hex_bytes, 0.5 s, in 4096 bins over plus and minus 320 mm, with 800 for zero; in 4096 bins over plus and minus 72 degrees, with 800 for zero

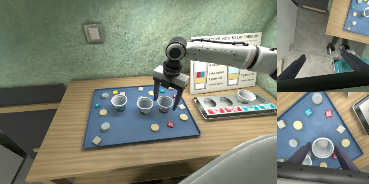R 124 431 391, 0 100 0, 79 0 -61, 87. L -373 68 26, 0 100 0, 88 0 47, 128. Base. Head -28 43. Camera 494, 0 68 73, 100 0 0

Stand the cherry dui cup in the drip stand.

8008008008008008005F4800800800800800800000800800800800800
